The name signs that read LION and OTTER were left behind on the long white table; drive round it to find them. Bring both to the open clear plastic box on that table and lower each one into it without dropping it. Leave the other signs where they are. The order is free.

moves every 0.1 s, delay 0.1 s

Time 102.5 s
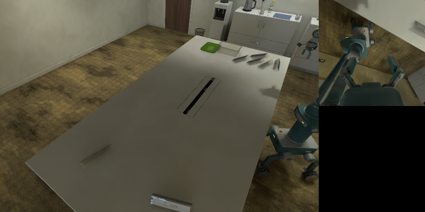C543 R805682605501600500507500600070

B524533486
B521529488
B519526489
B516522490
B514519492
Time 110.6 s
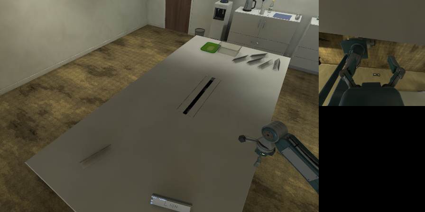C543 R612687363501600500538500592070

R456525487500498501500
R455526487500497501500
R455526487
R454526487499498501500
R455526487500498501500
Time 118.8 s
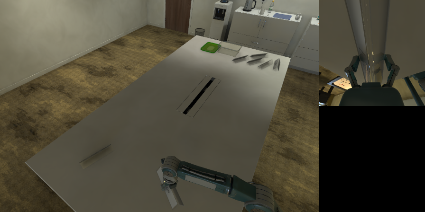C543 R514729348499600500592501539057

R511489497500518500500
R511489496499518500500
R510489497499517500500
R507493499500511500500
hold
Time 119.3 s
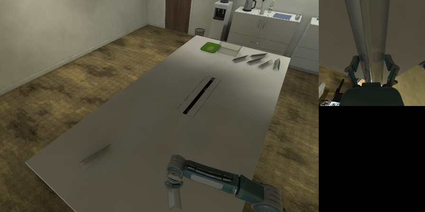C543 R519723346500600499600500501057

hold
R501498500
B499497500
B498493500
B497487500
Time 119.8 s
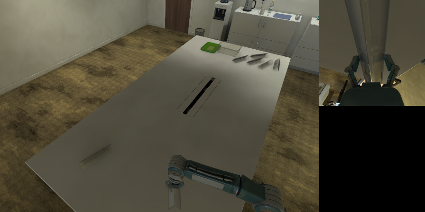C543 R520723346500600500600500498057

B495482500
B494477500
B492472500
B491468501
B490464501
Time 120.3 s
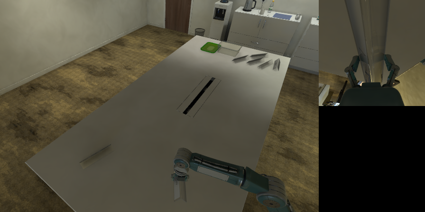C543 R528723356500600500600500498057

B489460500
B488456500
B487452500
B486448500
B485445501
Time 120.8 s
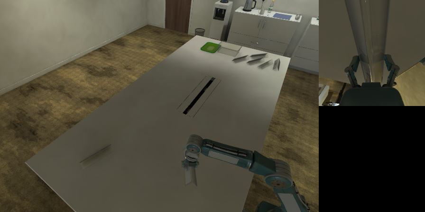C543 R543723375500600500600500498057

B484442501
R502498501 B483440500
B483436500
B482435501
B482433501
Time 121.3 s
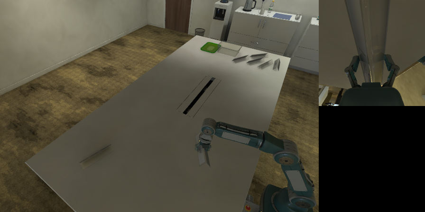C543 R565723402500600500600500498057

B481432500
B481430500
B481430501
B481430501
B481429500
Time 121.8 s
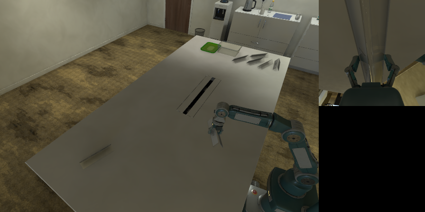C543 R590723433500600499600500498057

B481429500
B481431501
B481432501
B481433500
B482435500
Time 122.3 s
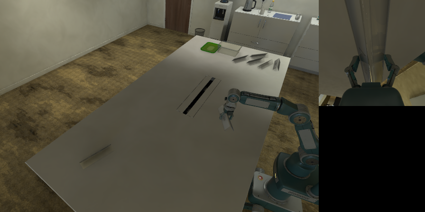C543 R614723464500600500600500498057

B483437501
B484439501
B484442500
B485445500
B486449500
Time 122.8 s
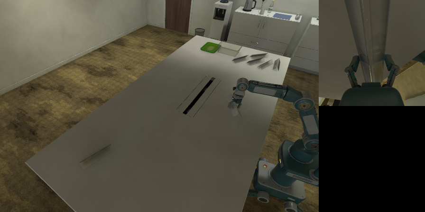C543 R636723491500600499600500499057

B487452501
B488456501
B489460500
B490464500
B491469500
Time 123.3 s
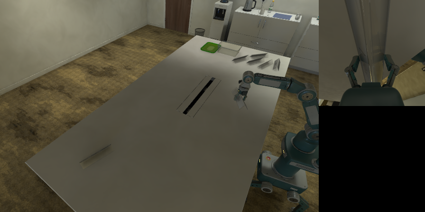C543 R651723510500600499600500499057

B493474500
B494478500
B495483500
B497488500
B498493500
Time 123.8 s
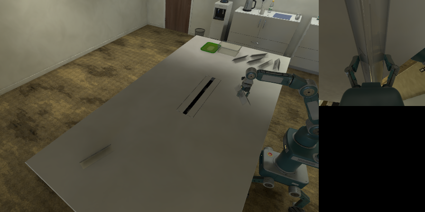C543 R660723522500600499600500499057

hold
B499498501
B498495502
B497491502
B495486502
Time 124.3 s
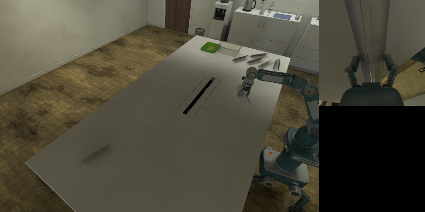C543 R661723522500600500600500499057

B494483503
B493480504
B492478505
B491475506
B489471506
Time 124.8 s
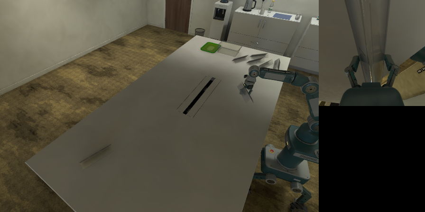C543 R668723529500600499600500501057

B488468506
B487465507
B487462508
B485459509
B484457509
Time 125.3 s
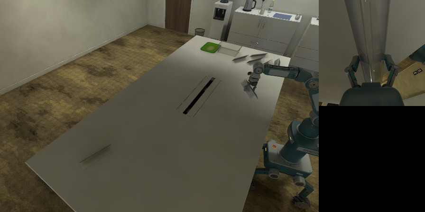C543 R680723540500600500600500503057

B483454510
B483451510
B482449511
B481446511
B480444512
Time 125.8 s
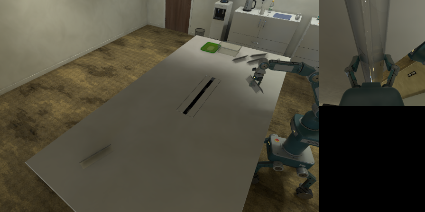C543 R697723557500600500600500507057

B479441512
B478440513
B478439513
B477437513
B477435514
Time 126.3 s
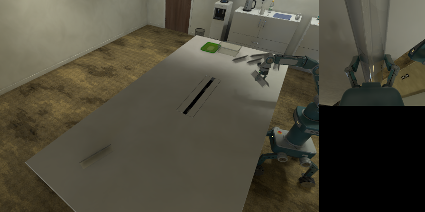C543 R716723578500600500599500512057

B477434514
B476433514
B476432514
B475431515
B475431514
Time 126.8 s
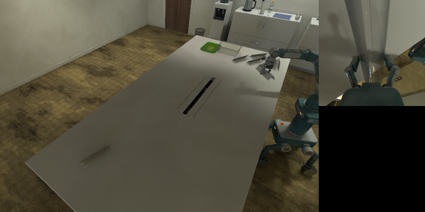C543 R737723603500600500598500517057

B475430514
B475430515
B475429515
B475429515
B475429515
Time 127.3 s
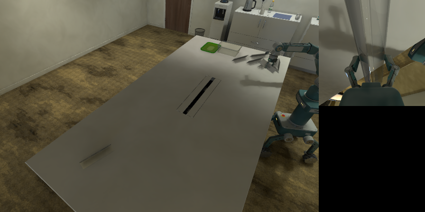C543 R757723630500600500597500523057

B475430515
B475430514
B476431514
B476432515
B476433514
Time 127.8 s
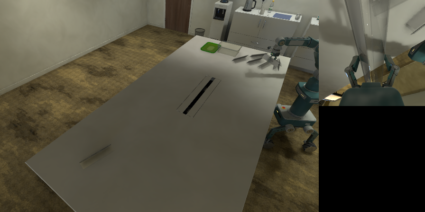C543 R776723658500600500596500528057

B476434514
B477435514
B478436513
B478438513
B478440513
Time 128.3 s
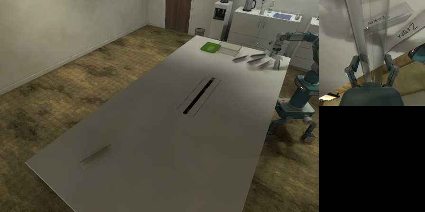C543 R791723685500600500594500534057

B479442512
B480445511
B481446511
B481449511
B482451511
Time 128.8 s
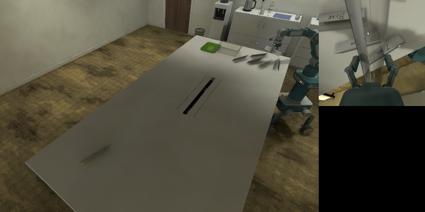C543 R803723707500600499593500537057

B483453510
B485456509
B485459509
B486462508
B487464507
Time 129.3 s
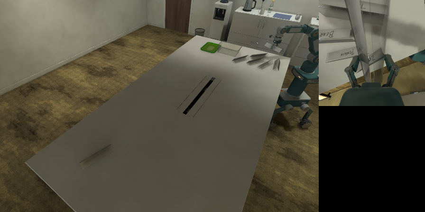C543 R813723729500600499591500541057

B488468507
B489471506
B491474505
B492477505
B493480505
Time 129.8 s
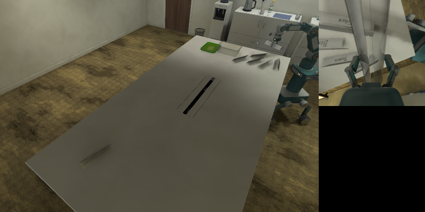C543 R818723742500600499590500543057

B494484504
B495487502
B496491501
B498494501
hold
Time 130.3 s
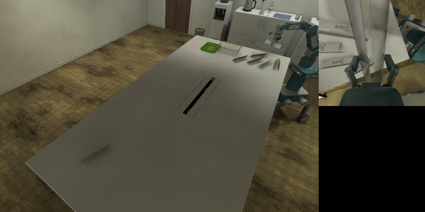C543 R821723748500600499590500544057

hold
hold
B501499501
B503495503
B508490506
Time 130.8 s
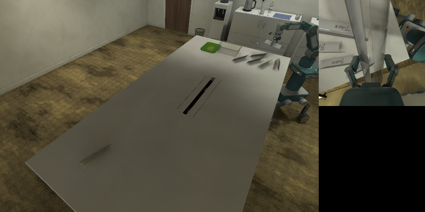C543 R821723748500600500590500544057

B513484510
B518478513
B522472517
B526468520
B530464523
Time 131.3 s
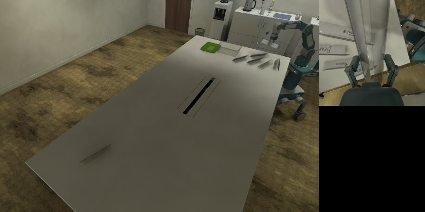C543 R812723752500600500587500549057

B533461525
B536458528
B539454530
B542451532
B544449533
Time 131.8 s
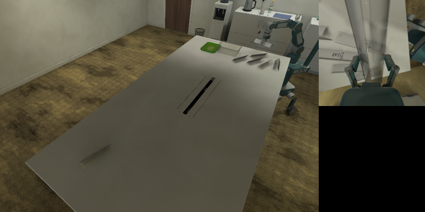C543 R792723757500600500582500558057

B545448534
B546446535
B546446535
B546446535
B545448534
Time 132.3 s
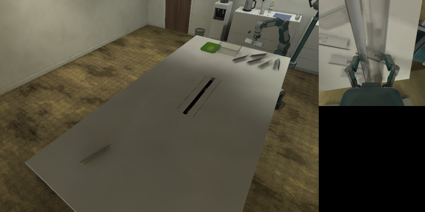C543 R770723760500600500574500567057

B544449533
B542452532
B540453531
B537456528
B533460526
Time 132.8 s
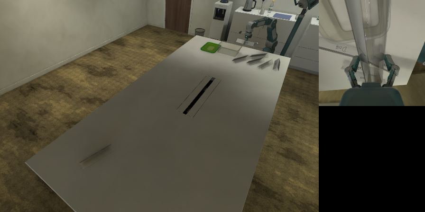C543 R744723760500600500564500577057

B530464523
B526469520
B522473517
B517479514
B513484510
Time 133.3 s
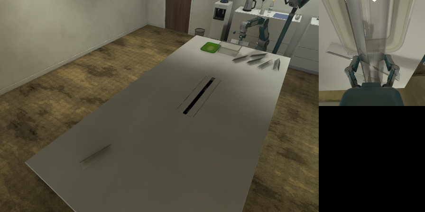C543 R728723759501600499558500581057

B509490507
B504495503
hold
hold
hold
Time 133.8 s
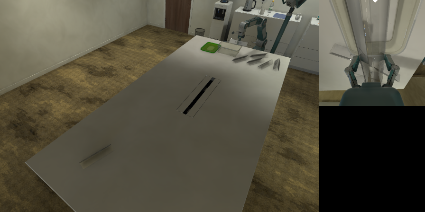C543 R725723759500600500557500582057

hold
R493501509
R483504518
R473508527
R468512532
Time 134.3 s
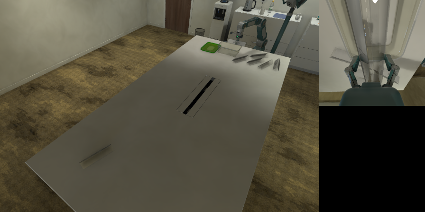C543 R722724762501600500557500582057

R472525529
R480537521501499501500
R491545511
R498547504
R501538501
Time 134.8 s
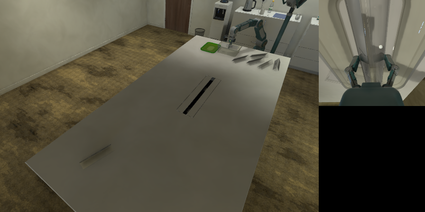C543 R709744774500600500556500583057

R501528500
R501519500
R501513500
R501505501
hold
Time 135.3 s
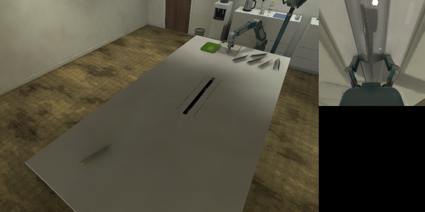C543 R709756774500600500556500583057

hold
R501501501499500500513
hold
hold
hold
